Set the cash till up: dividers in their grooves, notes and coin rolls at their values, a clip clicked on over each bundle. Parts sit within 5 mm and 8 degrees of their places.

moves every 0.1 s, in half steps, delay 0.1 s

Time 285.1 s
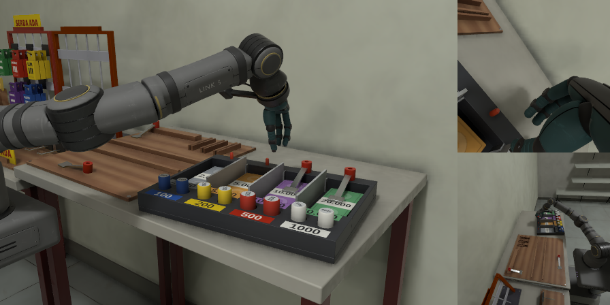C517 R524559460505600500546497589028t513519605i518560605m503560605e441534411

hold
hold
hold
hold
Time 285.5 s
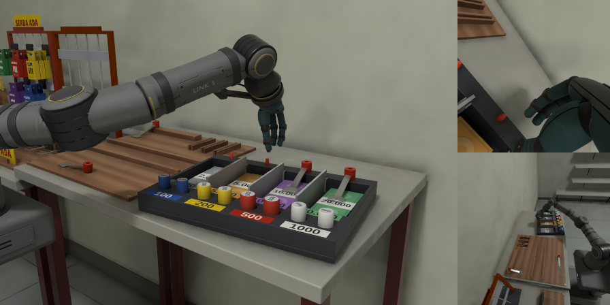C517 R524559460505600500546497589028t513519605i518560605m503560605e441534411

hold
hold
R482500505500508500500t500498500i500503500m500502500
R461500508502518501500
R433502513502532504500t500498500m500502500
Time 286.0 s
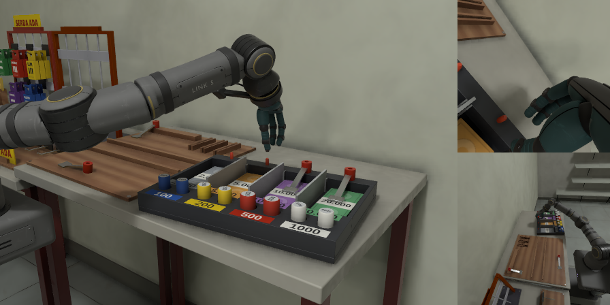C517 R522559460505600500550497587031t513518605i518562605m503561605e439534407

R413504519504540505500
R401506523504546505500e449492414
R395506524506546506500
R394506526506548506500
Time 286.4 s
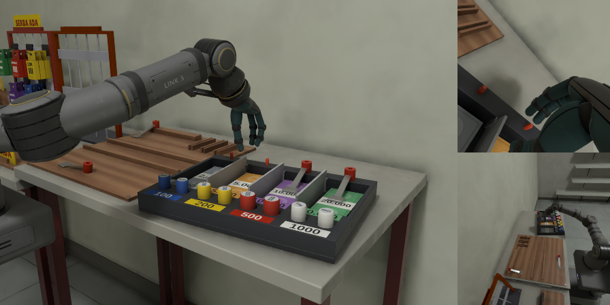C517 R507560463503600501570497572033t513517605i518563605m503562605e432533393

R394506526504548508500
R394508526503548507500e462462467
R394508526503548507500
R397508525503548507500
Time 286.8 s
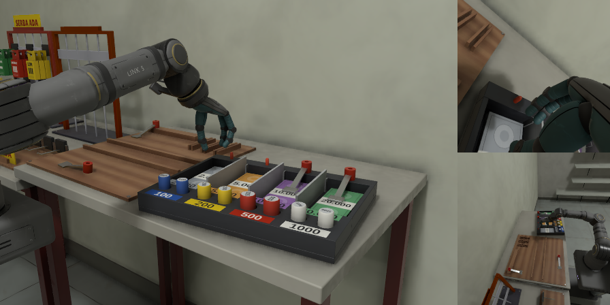C517 R489561467500600502587499550033t513517605i518563605m503562605e425527386

R397506525502548508500
R398506523502548508500e487456506
R398506523502548508500e494458516
R398506523502550508500e501460524
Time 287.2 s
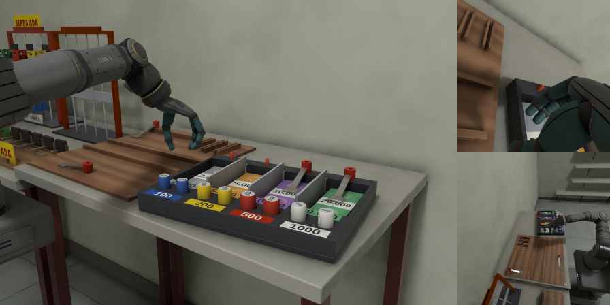C517 R471562470497600503597502524033t513517605i518563605m503562605e422519386

R398506523502550508500e505458532
R398506523499550509500e511456541
R398506523499548509500
R398506523499548509500
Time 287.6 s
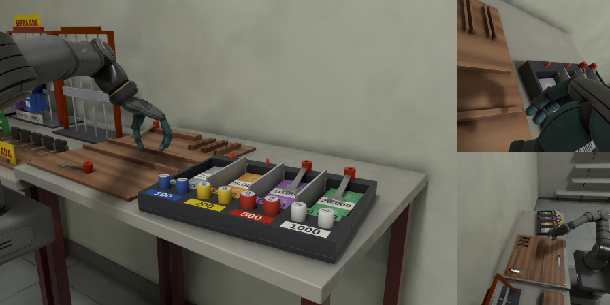C517 R454563474494600505600506495033t513517605i518563605m503562605e423512392

R398506523499548509500
R398506523499548509500
R398506523499548509500
R398510523497548508500e512462583
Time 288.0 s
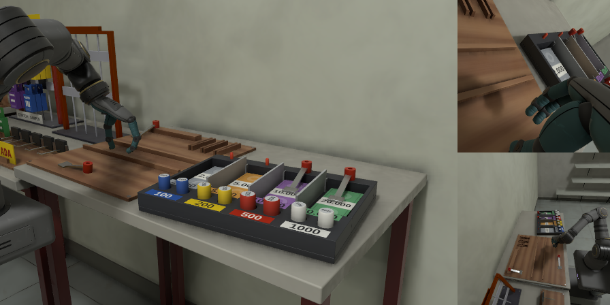C517 R436564478491599506594510468033t513517605i518563605m503562605e425504404

R402514521497546508500e500454584
R418522518497540508500e485452574
R441526513498530506500e481458557
R467522507499518504500e487476534
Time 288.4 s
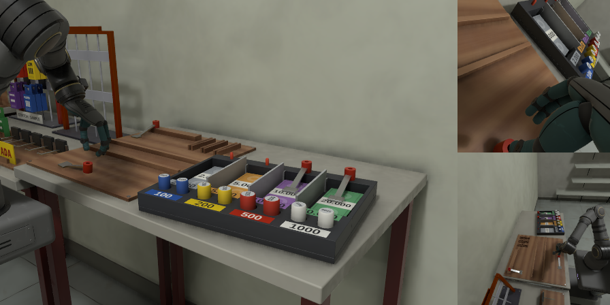C517 R422568481490599507584512447033t513517605i518563605m503562605e423496417

hold
hold
hold
R502500501
hold
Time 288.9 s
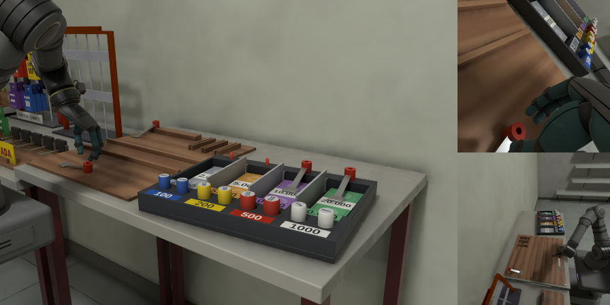C517 R420569481489599507582513444033t513517605i518563605m503562605e423495419

R502506501
R502518501501498503500
R501528498
R500532500
R501526498
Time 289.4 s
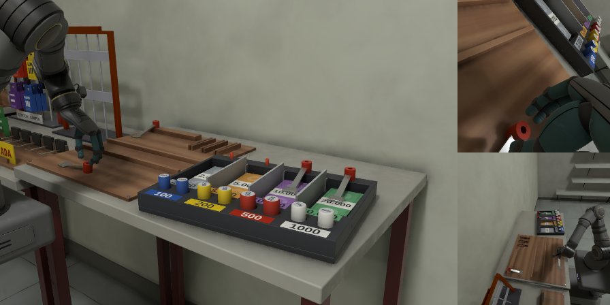C517 R420573481488599507582514444033t513517605i518563605m503562605e423496419

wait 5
R502500501
hold
hold
hold
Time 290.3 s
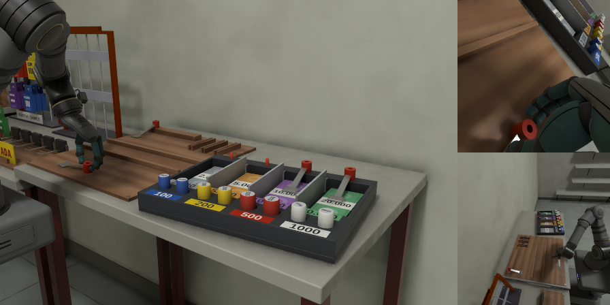C517 R420575481488599507582514444033t513517605i518563605m503562605e424496420

Rt501507500i500495500m500496501
Rt500507500i501497501
Rt500507500i501497501
Rt500507500i501497501m500495500
Rt501508499i500496500m500495499
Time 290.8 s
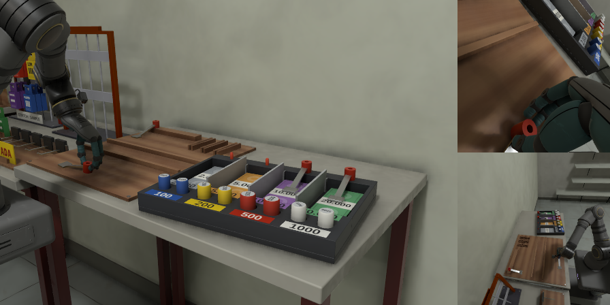C517 R420575481488599507582514444021t513524605i519559606m503558606e424496420

Rt501508499i500495499m500495499
Rt501509499i500494499m500495499
Rt500509498
Rt500511497
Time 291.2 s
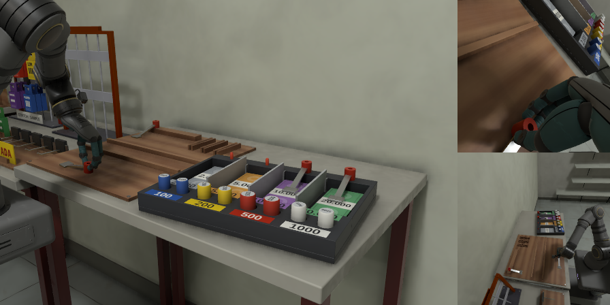C517 R420575481488599507582514444014t514529605i519555606m503555606e424496420

Rt499512497m500495499
Rt498512497
hold
hold
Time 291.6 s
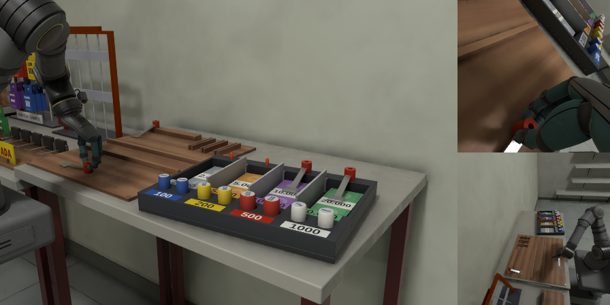C517 R420575481488599507582514444013t513530605i519555606m503556607e424496420

hold
R511480498500496500500
R525460495501490498500
R553448492502478497500e497516443
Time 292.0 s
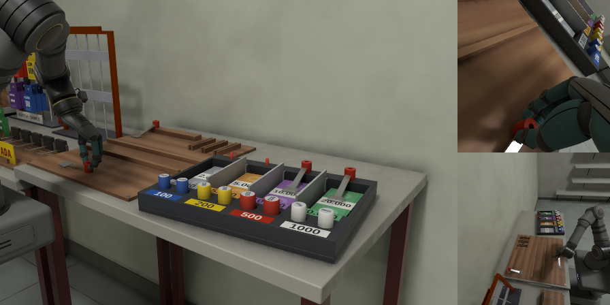C517 R421572481487599507583514446013t512530605i519555606m503557607e423496418

R580448488503466492500e498526427
R599458484503456492500e498536420
R606466481502454489500e495538420
R608474483501452491500
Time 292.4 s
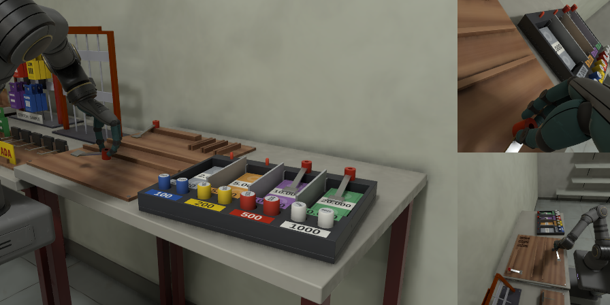C517 R436565478489599506593512466013t512530605i519555606m503557607e423501405

R608478483502452489500
R609480484501452491500
R609480481501452491500
R609480481501452491500
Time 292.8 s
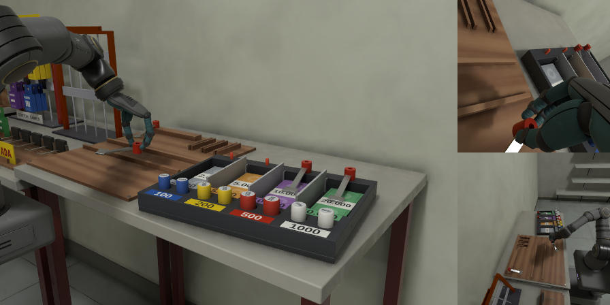C517 R454561476492600505599508493013t512531605i519555606m503557607e422507395

R609480481501452491500e499546458
R609482481501452491500e505548470
R609482481499452490500e510548478
R608482483499452490500e515544488
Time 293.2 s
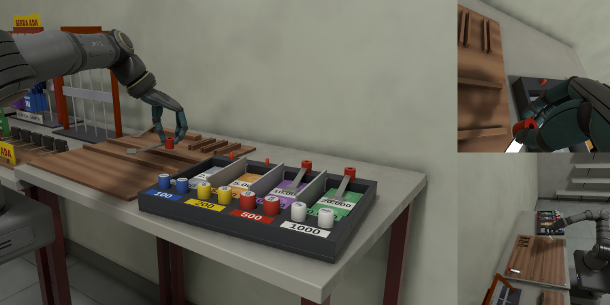C517 R472558473495600504598504521013t512531605i519555606m503557607e423515389

R608482483498452492500e519542496
R608482483498452492500e527542506
R608482483498452492500e532540517
R608482483498452492500e537538527
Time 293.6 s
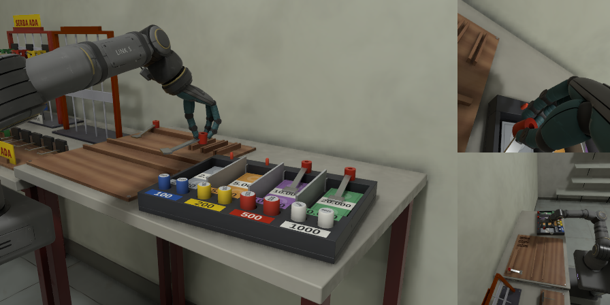C517 R490555470498600503588500547013t512531605i519555606m503557607e427522390

R608484483498452492500e541538537
R608488483497452493500e544538549
R608498483497454493500e547536560
R602514484496456492500e547534570
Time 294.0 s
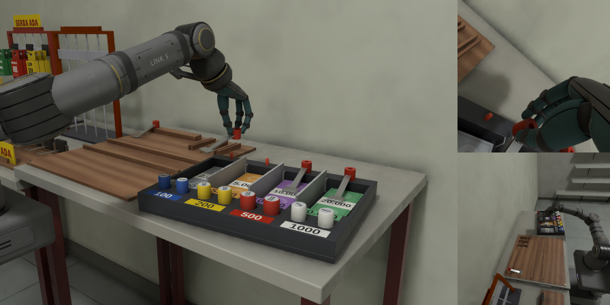C517 R508553468501600502572498569013t512531605i519555606m503557607e434528398

R592532484496460492500
R564548490497472493500
R536554493498484496500
R514540497
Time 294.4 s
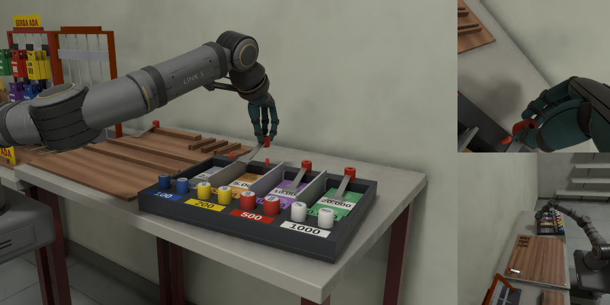C517 R521559466504600502558497582013t512531605i519555606m503557607e439533407

hold
hold
hold
R500500500
hold
